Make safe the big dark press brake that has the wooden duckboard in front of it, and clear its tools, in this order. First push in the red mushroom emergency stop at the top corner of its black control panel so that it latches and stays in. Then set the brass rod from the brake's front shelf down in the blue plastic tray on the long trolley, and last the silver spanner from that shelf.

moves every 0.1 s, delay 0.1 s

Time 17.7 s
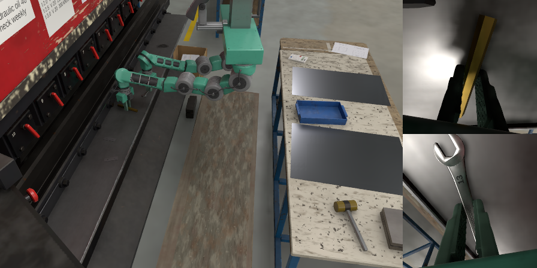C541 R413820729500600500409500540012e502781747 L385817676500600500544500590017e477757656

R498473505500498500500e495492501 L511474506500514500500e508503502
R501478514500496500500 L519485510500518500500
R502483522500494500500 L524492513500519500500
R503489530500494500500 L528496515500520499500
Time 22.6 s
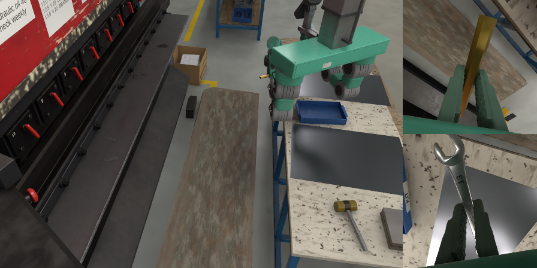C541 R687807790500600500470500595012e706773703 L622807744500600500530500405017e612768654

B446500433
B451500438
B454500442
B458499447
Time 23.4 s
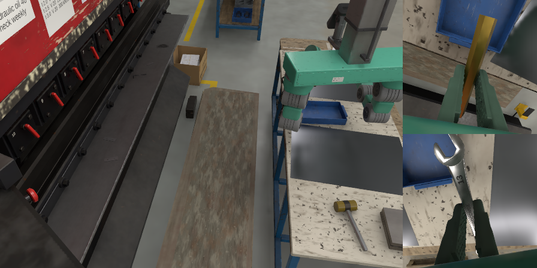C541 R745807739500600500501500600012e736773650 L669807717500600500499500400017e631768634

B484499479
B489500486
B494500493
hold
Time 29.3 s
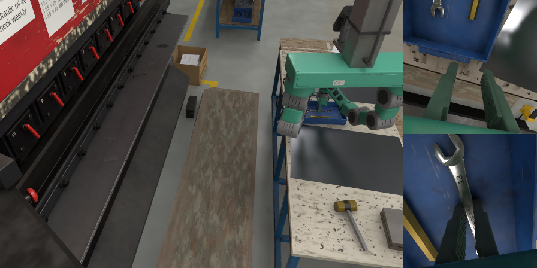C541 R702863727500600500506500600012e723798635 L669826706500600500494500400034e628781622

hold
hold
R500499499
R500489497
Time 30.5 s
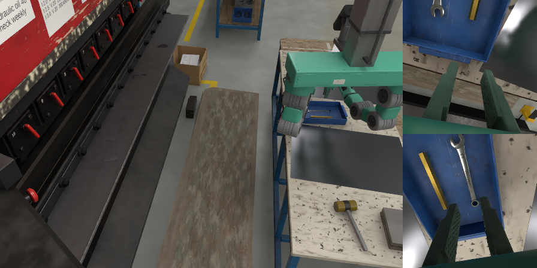C541 R708828727500600500506500600029e724788637 L669826706500600500494500400034e628781622

hold
hold
hold
hold
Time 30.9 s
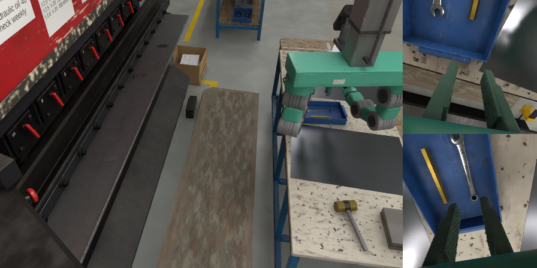C541 R709826727500600500506500600029e725787637 L669826706500600500494500400034e628781622

hold
hold
hold
hold
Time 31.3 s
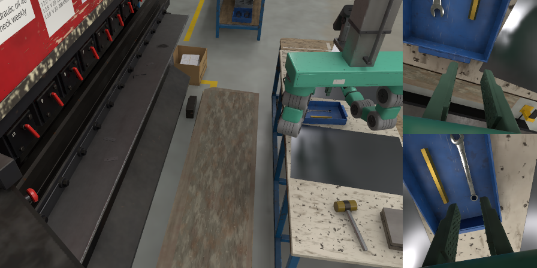C541 R709826727500600500506500600029e725787637 L669826706500600500494500400034e628781622

hold
hold
hold
hold
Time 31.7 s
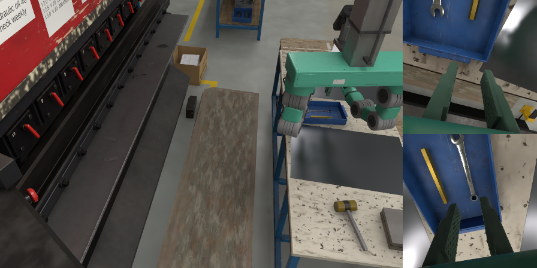C541 R709826727500600500506500600029e725787637 L669826706500600500494500400034e628781622

done
